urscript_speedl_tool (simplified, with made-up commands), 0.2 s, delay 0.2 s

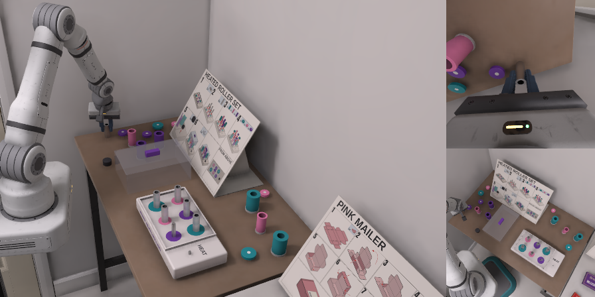R -393 1045 1669, -4 96 28, -99 0 -12, 21. Base. Camera 1085, 3 56 83, 100 -5 0

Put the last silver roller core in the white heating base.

speedl(in_tool([0.004, -0.008, -0.089, 0.02, 0.00, 0.08]), a=5)
rq_move(255)
set_base([0.000, 0.000, 0.00])
